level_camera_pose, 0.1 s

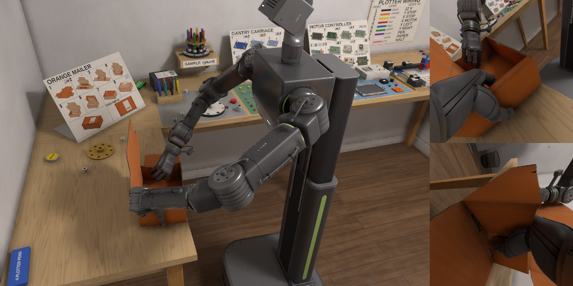R -219 900 1040, -67 74 -5, 8 1 -100, 0, tips 13 33 104, 18 43 106, 4 43 105, -10 40 101, -23 39 91. L -167 898 842, 17 99 0, 2 -1 -100, 42, tips 13 -16 104, 18 -70 105, 4 -71 105, -10 -66 102, -23 -61 92. Base. Camera 1769, 0 57 82, 100 -1 0
R445725510433574495508501400000t500500500i500500500m500500500r500500500l500500500 L458725461517599500502499400042t500500500i500500500m500500500r500500500l500500500 B500500500

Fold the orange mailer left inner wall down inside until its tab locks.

R445726510433574495508500400000t503523489i497478488m500498499r500498499l501499500 L458726460519598500502500400023t500488498i500508500m500504500r500502500l500494500
